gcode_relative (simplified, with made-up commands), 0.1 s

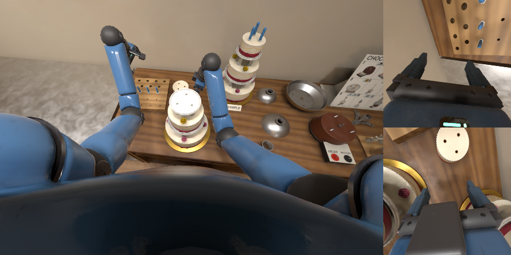R 607 34 149, 26 25 -93, 96 -21 21, 94. L 689 392 217, 48 11 -87, -83 38 -41, 94. Base. Camera 91 7 711, 42 5 -90, 11 -99 0

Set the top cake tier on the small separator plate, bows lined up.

T1 G91 G1 X-0.4 Y0.0 Z-6.9
T2 G91 G1 X0.4 Y0.0 Z-6.6 A0.0 B0.0 C0.0 S94.0
